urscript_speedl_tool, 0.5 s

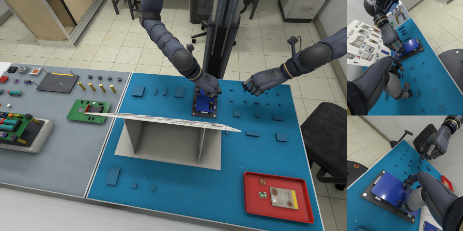R 114 603 449, 0 100 0, 99 0 -14, 43, tips 15 17 124, 23 75 125, 6 75 125, -10 40 66, -21 39 60. L 303 564 429, 0 100 7, 100 0 1, 22, tips 17 -21 106, 17 -72 108, 6 -44 74, -10 -40 66, -21 -39 60. Base. Camera 649, -5 87 49, 100 5 0

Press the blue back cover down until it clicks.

speedl(in_tool([-0.001, 0.000, 0.029, 0.00, 0.00, 0.00]), a=5) # right
rq_move(139) # right
set_thumb([0.000, 0.000, 0.000]) # right
set_index([0.002, 0.002, 0.001]) # right
set_middle([0.001, 0.002, 0.001]) # right
set_ring([0.000, 0.000, 0.000]) # right
set_little([0.000, 0.000, 0.000]) # right
speedl(in_tool([0.000, 0.000, 0.000, 0.00, 0.00, 0.00]), a=5) # left
rq_move(199) # left
set_thumb([0.000, 0.000, 0.000]) # left
set_index([0.000, 0.000, 0.000]) # left
set_middle([0.000, 0.000, 0.000]) # left
set_ring([0.000, 0.000, 0.000]) # left
set_little([0.000, 0.000, 0.000]) # left
set_base([0.000, 0.000, 0.000])
